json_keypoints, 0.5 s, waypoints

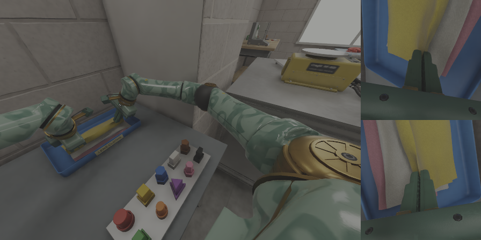R 735 -157 55, 40 42 -82, 86 15 49, 2. L 704 17 51, 48 7 -87, -86 -14 -49, 2. Base. Camera 205 -60 417, 55 -54 -63, -70 -71 0
{"right": {"points": [687.7, -207.3, 152.7, 725.9, -158.7, 49.3, 744.7, -155.5, 60.1]}, "left": {"points": [645.9, 8.7, 156.2, 694.1, 15.4, 46.0, 713.0, 18.5, 56.6]}, "base": [0.0, 0.0, 0.000]}

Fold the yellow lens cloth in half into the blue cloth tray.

{"right": {"points": [677.9, -209.9, 141.7, 710.6, -161.7, 36.3, 728.3, -158.7, 45.1]}, "left": {"points": [635.3, 7.3, 144.3, 678.2, 12.9, 31.9, 695.9, 15.9, 40.7]}, "base": [0.2, -0.1, -0.001]}
